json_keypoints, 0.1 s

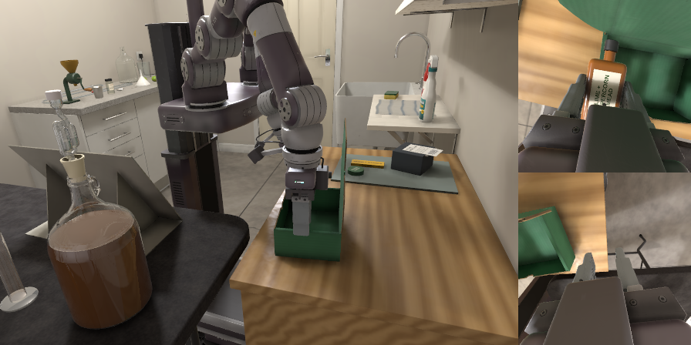R 428 -497 172, 0 -1 -100, 17 -98 1, 34. L 351 -168 130, 42 8 -91, 15 -99 -2, 56. Base. Camera 578 -1034 519, -37 84 -40, 92 38 -5
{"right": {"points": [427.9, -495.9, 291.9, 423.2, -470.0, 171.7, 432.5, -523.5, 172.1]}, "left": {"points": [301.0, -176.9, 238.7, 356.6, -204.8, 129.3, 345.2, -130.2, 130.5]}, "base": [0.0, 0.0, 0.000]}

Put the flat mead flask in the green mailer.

{"right": {"points": [427.8, -495.8, 291.9, 423.0, -469.8, 171.7, 432.4, -523.3, 172.0]}, "left": {"points": [313.8, -227.4, 239.9, 368.8, -252.3, 130.6, 357.7, -184.3, 131.3]}}
